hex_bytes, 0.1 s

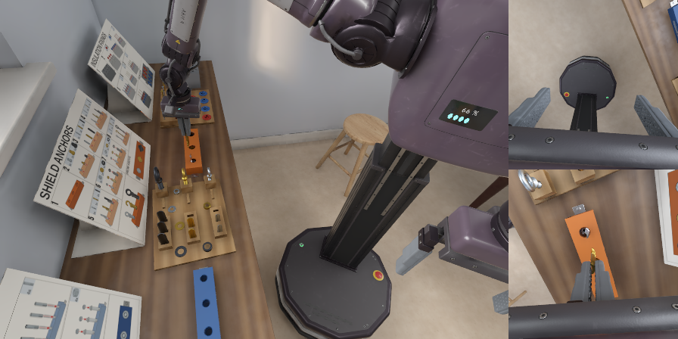R -199 585 682, 0 100 0, -100 0 0, 5. L 275 345 120, 0 100 0, -92 0 39, 110. Base. Camera 730, 4 75 67, 100 -5 0

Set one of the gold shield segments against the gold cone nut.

78380E87981B807755FF3800800800800800800000800800800
